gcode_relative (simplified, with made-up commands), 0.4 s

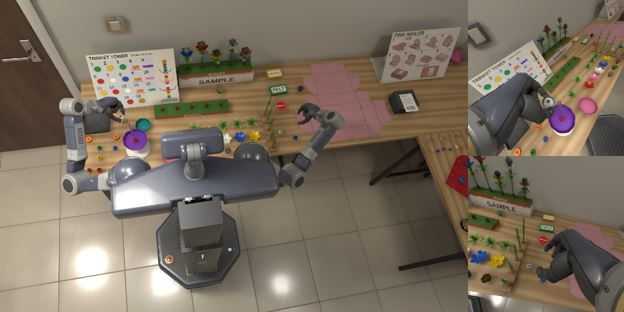R 385 -550 220, 7 41 -91, 99 -17 0, 25, tips 15 19 124, 15 74 125, 6 43 74, -10 40 66, -21 39 60. L 439 272 315, -21 -36 -91, -87 50 0, 10, tips 16 -28 124, 15 -62 125, 7 -43 68, -10 -42 60, -21 -41 54. Base. Camera -390 35 1685, 38 -15 -91, -17 -98 8

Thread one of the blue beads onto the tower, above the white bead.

T1 G91 G1 X-7.2 Y-29.6 Z-86.3 A0.4 B-0.1 C-2.4 S24.7
T2 G91 G1 X0.0 Y0.0 Z0.0 A0.0 B0.0 C0.0 S0.0
